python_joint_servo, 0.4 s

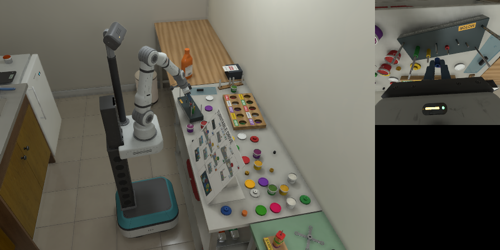R joints -36 8 132 -30 25 62, 431 215 143, 36 1 -93, 0 100 1, 14. Torso joints 606. Base. Camera -28 -1481 1462, 19 72 -67, 97 -24 1
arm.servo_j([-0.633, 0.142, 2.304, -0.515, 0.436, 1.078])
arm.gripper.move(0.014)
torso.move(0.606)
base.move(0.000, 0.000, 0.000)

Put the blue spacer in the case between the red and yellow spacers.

arm.servo_j([-0.636, 0.158, 2.317, -0.548, 0.412, 1.115])
arm.gripper.move(0.010)
